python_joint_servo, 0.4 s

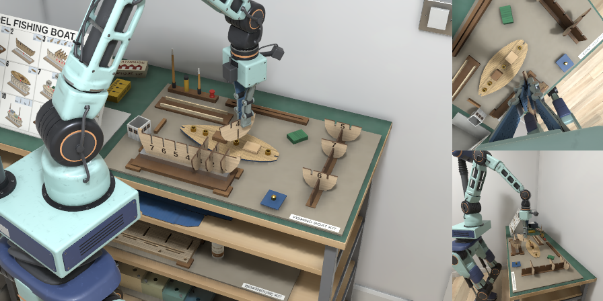R joints 22 23 14 111 -8 45 12, 470 -87 972, 1 -1 -100, -27 -96 1, 3. Torso joints 378. Camera -630 -931 2017, 60 49 -64, 64 -77 0
arm.servo_j([0.389, 0.408, 0.238, 1.946, -0.140, 0.793, 0.201])
arm.gripper.move(0.003)
torso.move(0.378)

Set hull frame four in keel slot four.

arm.servo_j([0.369, 0.290, 0.333, 2.104, -0.135, 0.766, 0.030])
arm.gripper.move(0.000)
